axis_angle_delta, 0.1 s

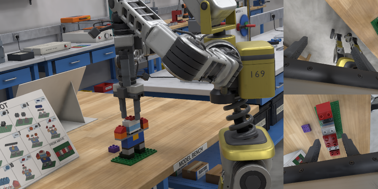R 369 -98 160, 0 0 -100, -83 55 0, 54. L 310 290 380, 0 0 -100, 0 -100 0, 110. Base. Camera 144 1558 628, 10 -97 -23, -99 -9 -8

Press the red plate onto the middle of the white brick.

right position: 0.0 0.0 0.7
left position: 0.0 0.0 0.0
base: 0.0 0.0 0.0
